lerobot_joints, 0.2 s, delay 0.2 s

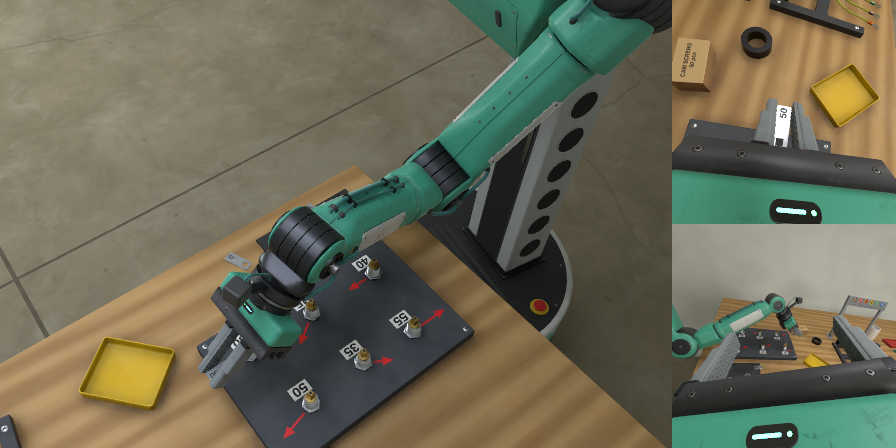R joints 49 33 -23 98 118 -68 111, 611 -112 387, 2 100 -7, 92 1 39, 110. L joints 34 -11 23 93 -12 -74 166, 756 356 102, 72 14 -68, 20 -98 1, 17. Torso joints 687. Camera 788 758 856, -29 -56 -78, -89 46 0
{"right_j1.pos": 48.7, "right_j2.pos": 32.7, "right_j3.pos": -23.5, "right_j4.pos": 97.9, "right_j5.pos": 118.3, "right_j6.pos": -68.0, "right_j7.pos": 110.8, "right_grip.pos": 100, "left_j1.pos": 33.6, "left_j2.pos": -10.9, "left_j3.pos": 23.3, "left_j4.pos": 93.3, "left_j5.pos": -12.4, "left_j6.pos": -73.6, "left_j7.pos": 166.0, "left_grip.pos": 15, "t1.pos": 686.6}

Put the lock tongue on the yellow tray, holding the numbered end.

{"right_j1.pos": 48.8, "right_j2.pos": 32.7, "right_j3.pos": -23.5, "right_j4.pos": 98.0, "right_j5.pos": 118.4, "right_j6.pos": -68.0, "right_j7.pos": 110.9, "right_grip.pos": 100, "left_j1.pos": 37.7, "left_j2.pos": -10.1, "left_j3.pos": 19.8, "left_j4.pos": 80.1, "left_j5.pos": -2.7, "left_j6.pos": -63.9, "left_j7.pos": 158.2, "left_grip.pos": 0, "t1.pos": 685.6}
